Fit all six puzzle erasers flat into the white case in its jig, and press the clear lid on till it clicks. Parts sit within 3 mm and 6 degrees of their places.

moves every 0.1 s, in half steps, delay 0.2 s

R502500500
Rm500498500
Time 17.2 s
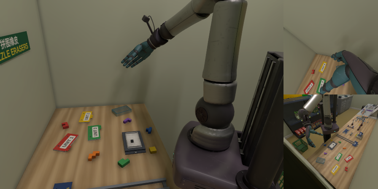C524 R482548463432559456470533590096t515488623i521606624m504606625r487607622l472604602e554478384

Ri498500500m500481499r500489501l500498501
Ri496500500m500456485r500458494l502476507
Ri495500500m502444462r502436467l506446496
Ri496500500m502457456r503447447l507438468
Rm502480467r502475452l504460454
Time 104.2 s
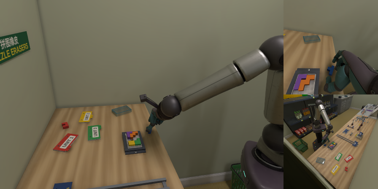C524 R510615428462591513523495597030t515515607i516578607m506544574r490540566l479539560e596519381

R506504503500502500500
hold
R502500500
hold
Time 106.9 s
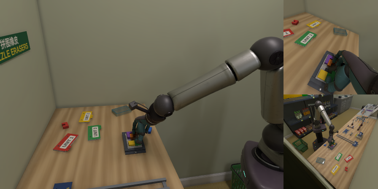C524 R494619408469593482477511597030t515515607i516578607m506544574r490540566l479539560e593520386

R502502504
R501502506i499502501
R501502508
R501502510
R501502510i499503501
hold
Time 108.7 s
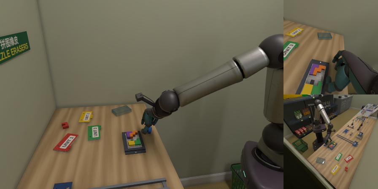C524 R504613422462593500506502600031t515515607i516579608m506544574r490540566l479539560e599518384

R538520536510528503500
R525524525508520501500
hold
hold
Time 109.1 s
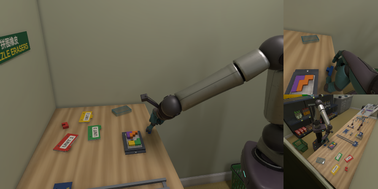C524 R511616429461591513524496597031t515515607i516579608m506544574r490540566l479539560e597519381

R504502504
R504500502
hold
hold
R503506506
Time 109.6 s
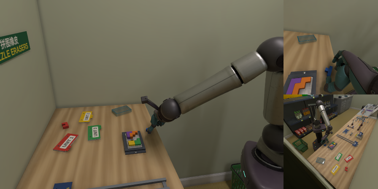C524 R512617429462591515526495596031t515515607i516579608m506544574r490540566l479539560e596519381

R506516513498498500500
R506526515
R505530511
R502530504
R502526500
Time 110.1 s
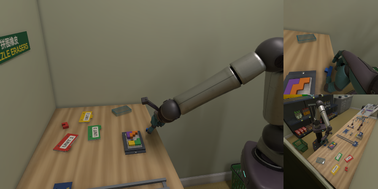C524 R512620431462591514525495597031t515515607i516579608m506544574r490540566l479539560e594520381

R502516500
hold
R502502502
hold
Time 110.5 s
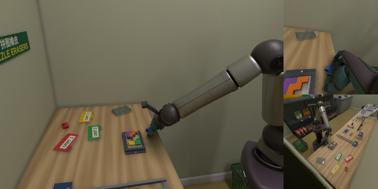C524 R512624431462591514525495597031t515515607i516579608m506544574r490540566l479539560e592521381

hold
hold
Rt501505499i501495500
hold
Ri501495500
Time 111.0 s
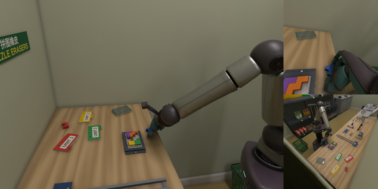C524 R512624431462591514525496597030t515515607i516579608m506544574r490540566l479539560e592521381

Rt501504500i501495500
Ri500495500
Ri500495500
Rt500499500i500498499
